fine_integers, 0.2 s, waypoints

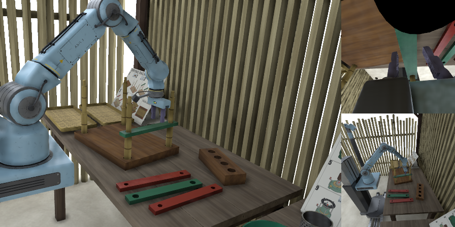R 593 96 922, 0 0 -100, 14 -99 0, 48. Base. Camera -93 -967 1308, 56 78 -28, 82 -57 8
59328,9568,92159,-31336,-2228,-69,4818,0,0,0

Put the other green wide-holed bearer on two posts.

59323,9588,101939,-31359,-2085,-41,4818,2,-51,0
